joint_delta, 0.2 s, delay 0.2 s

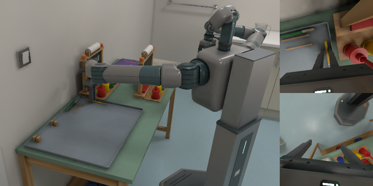R joints 106 75 -91 131 -78 97 -123, 423 -384 992, 1 0 -100, 0 100 0, 128. L joints 82 42 -97 69 89 -77 -123, 717 369 778, 0 -1 -100, 48 -88 1, 20. Torso joints 648. Base. Camera -676 1199 1671, 66 -59 -46, -64 -76 6

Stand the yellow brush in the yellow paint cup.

L500499500498500499499487 B500500500
